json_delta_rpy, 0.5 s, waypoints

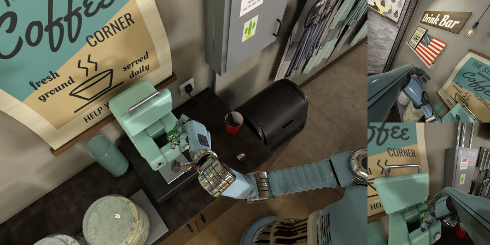R 591 -210 446, 65 4 -76, 7 -100 0, 18, tips 17 58 128, 16 116 127, 7 68 77, -9 64 58, -22 63 50. L 438 189 743, 23 -90 -37, -96 -28 7, 108, tips 16 -23 126, 25 -155 127, 7 -155 127, -11 -156 122, -28 -156 103. Camera 446 111 1190, 15 -44 -88, -98 -16 -9

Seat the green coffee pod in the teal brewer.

{"right": {"position": {"x": 42.3, "y": -7.1, "z": -7.5}, "rotation": {"roll": -0.2, "pitch": -0.7, "yaw": -0.6}, "grip": 0.03, "thumb": {"thumb_x": -0.4, "thumb_y": 6.5, "thumb_z": -0.9}, "index": {"index_x": 0.4, "index_y": -8.9, "index_z": -1.0}, "middle": {"middle_x": 0.9, "middle_y": -0.7, "middle_z": -3.8}, "ring": {"ring_x": -0.6, "ring_y": -0.2, "ring_z": 0.3}, "little": {"little_x": 0.8, "little_y": -0.1, "little_z": -0.3}}, "left": {"position": {"x": -0.4, "y": -0.2, "z": 0.0}}}
